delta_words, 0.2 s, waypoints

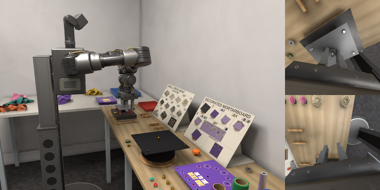R -85 444 1434, 0 100 0, -84 0 -55, 29. L -151 491 1698, 0 100 0, -40 0 -92, 23. Base. Camera 611, 0 23 97, 100 -1 0

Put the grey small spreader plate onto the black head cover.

R right 0 L left 2 down 1 close 8 B500500500
